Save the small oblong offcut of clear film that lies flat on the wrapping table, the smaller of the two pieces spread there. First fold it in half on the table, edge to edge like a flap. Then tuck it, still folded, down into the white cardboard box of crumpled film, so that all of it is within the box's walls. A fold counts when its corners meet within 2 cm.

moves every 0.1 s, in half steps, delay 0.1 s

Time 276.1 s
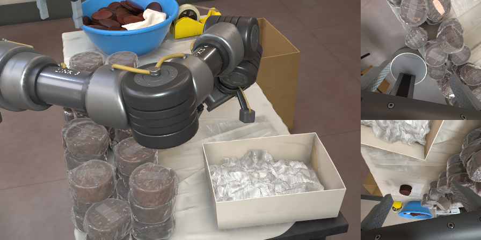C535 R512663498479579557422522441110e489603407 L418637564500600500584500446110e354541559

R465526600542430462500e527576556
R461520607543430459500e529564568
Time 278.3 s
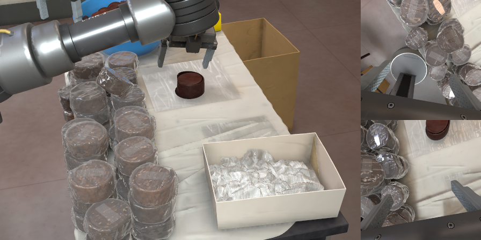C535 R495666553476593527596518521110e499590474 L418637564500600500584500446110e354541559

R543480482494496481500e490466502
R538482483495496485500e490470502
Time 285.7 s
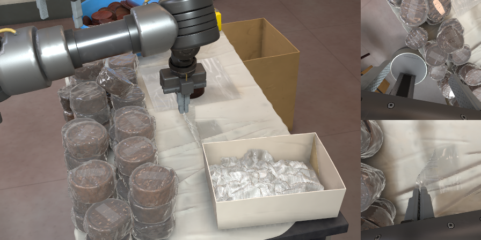C535 R494694541497599510597500525002e500601478 L418637564500600500584500446110e354541559

R516516509498500502500
R525518512
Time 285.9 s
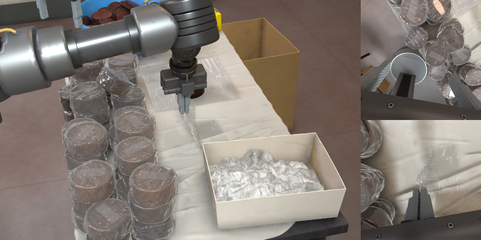C535 R495695541497599510597500526002e500601478 L418637564500600500584500446110e354541559

R531520515499500504500
R535516514499500504500
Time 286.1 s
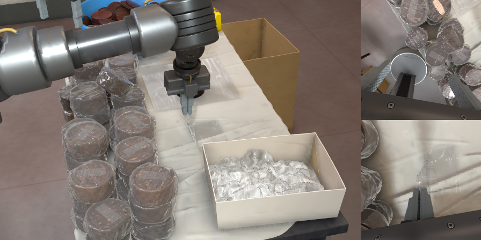C535 R497697542496599510597501525002e500603480 L418637564500600500584500446110e354541559

R539516513499500504500
R539518511499500504500
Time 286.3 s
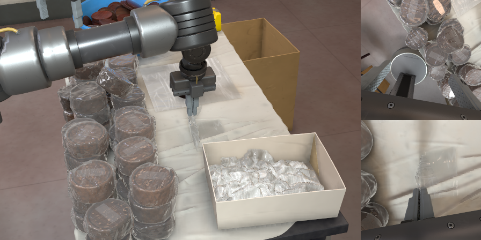C535 R500698544494599509597503526002e499604482 L418637564500600500584500446110e354541559

R534522510499500504500
R532522510499500504500
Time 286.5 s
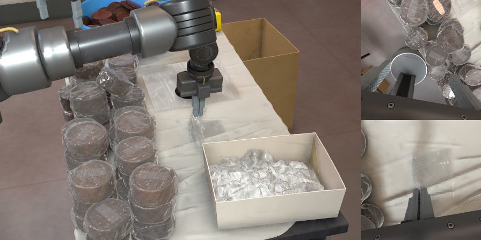C535 R504700545493599509597505526002e499605484 L418637564500600500584500446110e354541559

R526524509499500504500
R524522508499500504500
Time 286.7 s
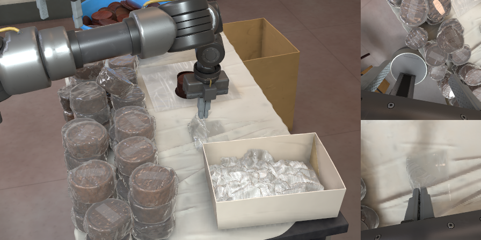C535 R508703546491599508596507526002e498607487 L418637564500600500584500446110e354541559

R519524505499500504500
R517520505
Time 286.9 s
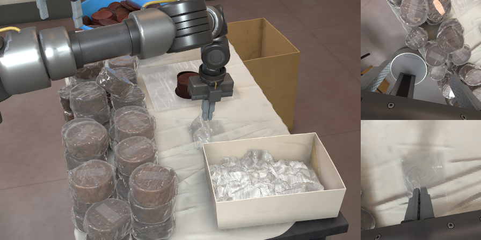C535 R510704547490599508596508525002e497609489 L418637564500600500584500446110e354541559

R513516504500500502500
R509510502500500502500
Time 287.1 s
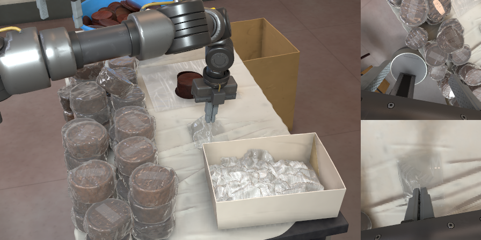C535 R512707547488599507596510526002e496611491 L418637564500600500584500446110e354541559

hold
hold
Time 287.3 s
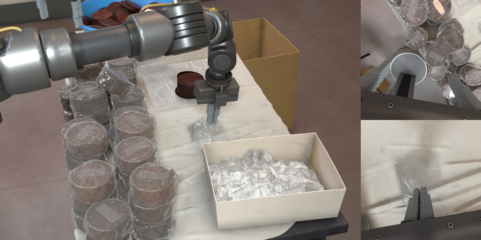C535 R513709547487599508596510526002e496612492 L418637564500600500584500446110e354541559

R500500500
R500500500
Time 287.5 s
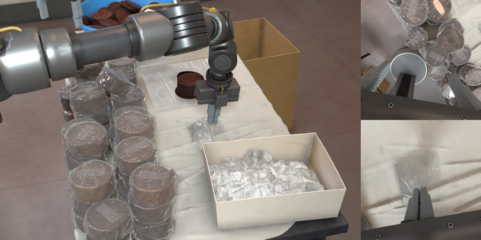C535 R513709548487599508596510526002e496612492 L418637564500600500584500446110e354541559

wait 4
R502502500502502500500
R504504501502502502500
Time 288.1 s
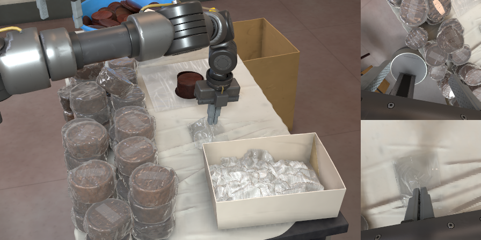C535 R513709548487599508596510526002e496612492 L418637564500600500584500446110e354541559

R508508501507504503500
R513510502509506502500
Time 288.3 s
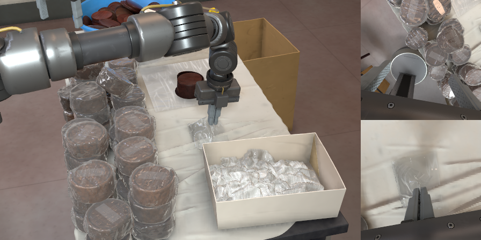C535 R514709548487599509596510525002e496612492 L418637564500600500584500446110e354541559

R514512501511508502500
R513510504511508502500
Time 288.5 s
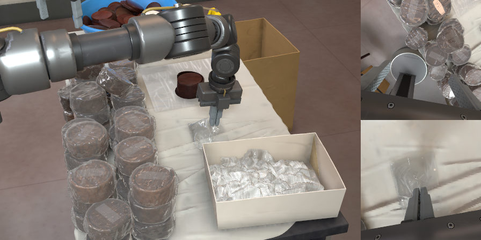C535 R515710548487598512597510523002e497614490 L418637564500600500584500446110e354541559

R511508504509506502500
R507506503506504501500
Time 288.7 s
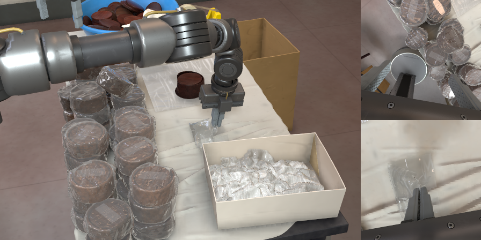C535 R516711548486598515597510521002e497615489 L418637564500600500584500446110e354541559

hold
R500500500
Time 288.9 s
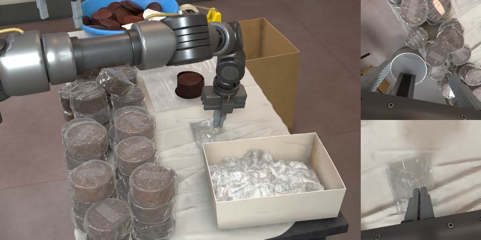C535 R517712548486597518597510520002e498616488 L418637564500600500584500446110e354541559

hold
hold
hold
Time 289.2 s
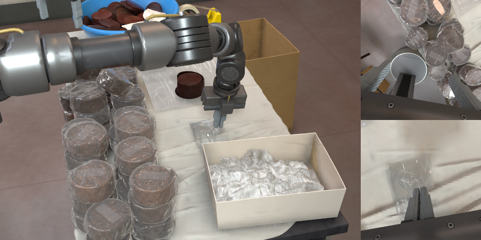C535 R517712548486597518598510520002e498616487 L418637564500600500584500446110e354541559

R500500500500500500519
hold
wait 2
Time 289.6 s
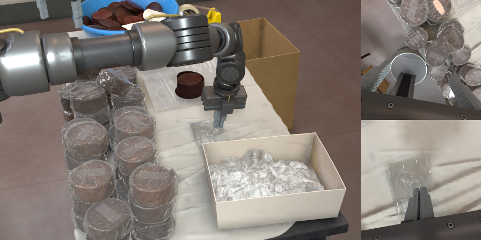C535 R517712548486597518598510520003e498616487 L418637564500600500584500446110e354541559

hold
hold
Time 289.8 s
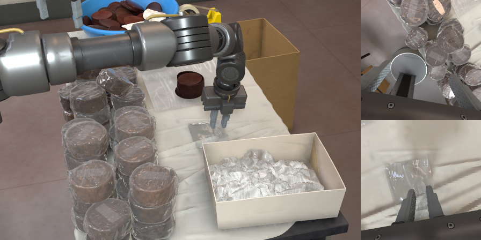C535 R517712548486597518598510520021e498616487 L418637564500600500584500446110e354541559

R500500500500500500505
hold
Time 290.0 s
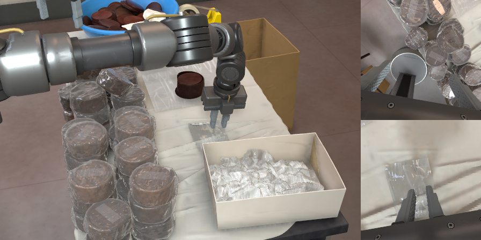C535 R517712548486597518598510520021e498616487 L418637564500600500584500446110e354541559

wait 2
R498496500500500500495
R498490500
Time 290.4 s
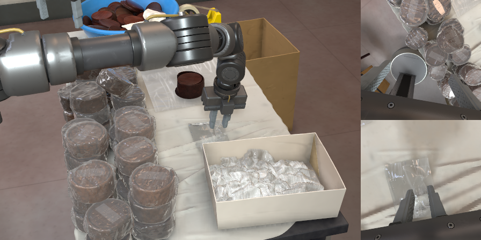C535 R517712548486597518598510520026e498616487 L418637564500600500584500446110e354541559

R500480500
R500470500
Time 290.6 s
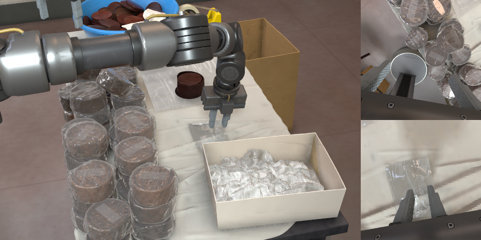C535 R517712548486597518598510520022e498616487 L418637564500600500584500446110e354541559

R490464500500500498500
R478466500499500494500
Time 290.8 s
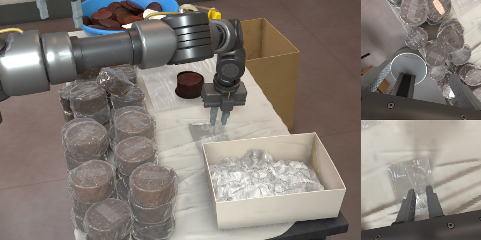C535 R517709548486597518598510520021e498614486 L418637564500600500584500446110e354541559

R461472499498500490500
R449478499498500488500
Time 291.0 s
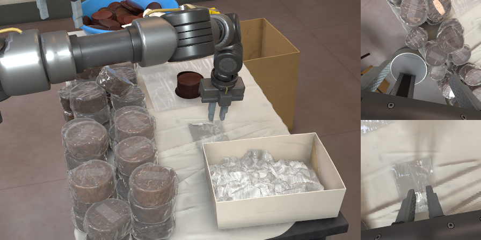C535 R515705548488598518598509520021e499611484 L418637564500600500584500446110e354541559

R447482500498500488500
R457488498498500490500
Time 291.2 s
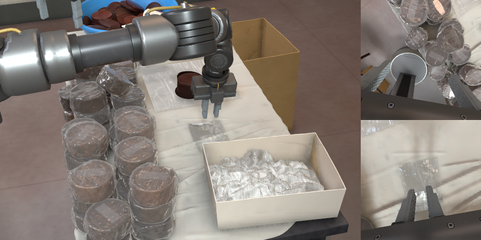C535 R512704548491598518598506520021e499609482 L418637564500600500584500446110e354541559

R475492498
R490498500500500498500
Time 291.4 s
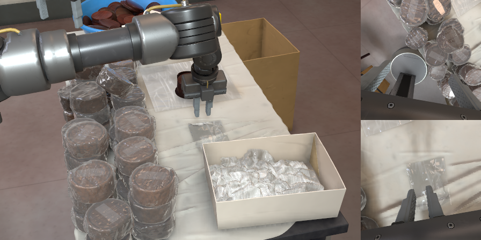C535 R507702548495598517598502520021e500608481 L418637564500600500584500446110e354541559

R498500500
hold
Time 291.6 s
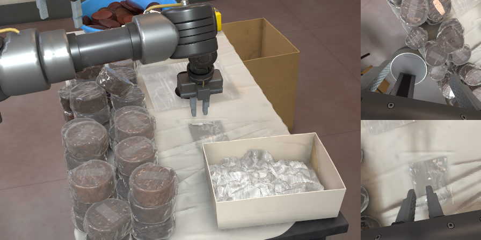C535 R505701548497598517598500519021e500608481 L418637564500600500584500446110e354541559

hold
R503502495500504500479
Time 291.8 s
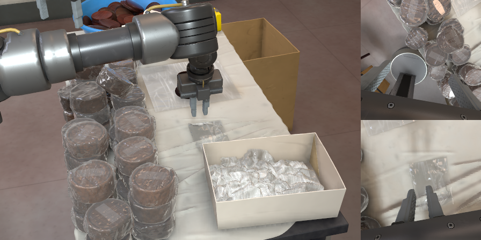C535 R505701548497599517598500520021e500608481 L418637564500600500584500446110e354541559

R507506493498510500500
R514510487494520501500
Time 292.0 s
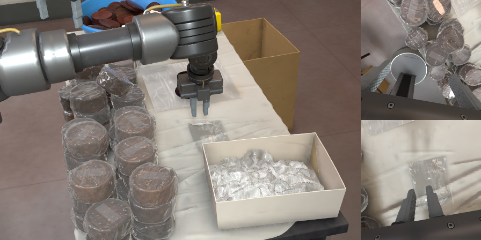C535 R505702548497599517598500518021e500608481 L418637564500600500584500446110e354541559

R521514482492528501500
R524516477492534501500
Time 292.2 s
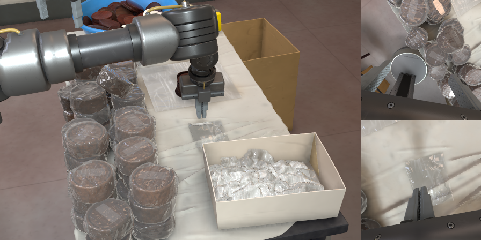C535 R507703546498599515599501510000e500608481 L418637564500600500584500446110e354541559

R526516477492536499500
R526516475490534500500
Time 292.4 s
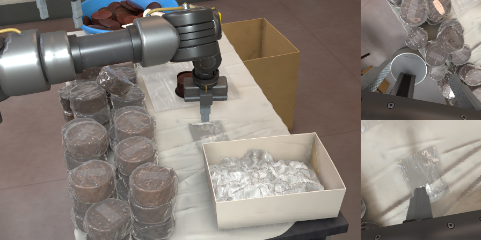C535 R509705544499599512600501498000e500610481 L418637564500600500584500446110e354541559

R526518477490534500500
R526518477492534499500
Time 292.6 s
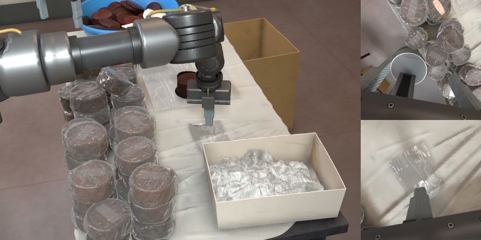C535 R511706542500600510599501489000e500611481 L418637564500600500584500446110e354541559

R525516479492532499500
R519512482494524501500
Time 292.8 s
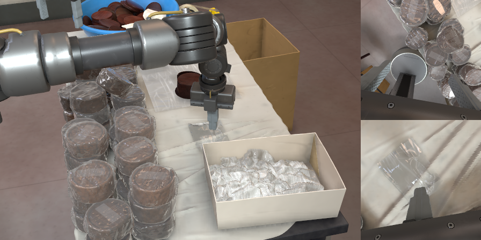C535 R515708539501600506597501474000e500612482 L418637564500600500584500446110e354541559

R512506488496516501500
R505502495
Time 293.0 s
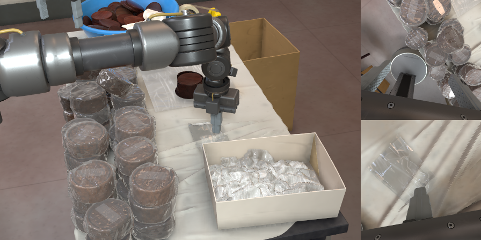C535 R516709538501600504594501467000e499613482 L418637564500600500584500446110e354541559

hold
hold
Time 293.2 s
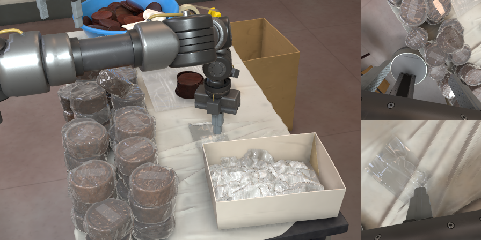C535 R517710537501600503594500465000e499614482 L418637564500600500584500446110e354541559

hold
R498502509500494498500
R495504517500486498500
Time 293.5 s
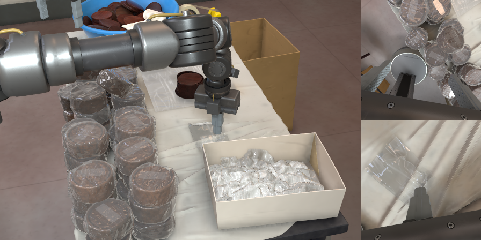C535 R517710537501600503594500465000e499614482 L418637564500600500584500446110e354541559

R489506528499476496500
R486508537499468494500
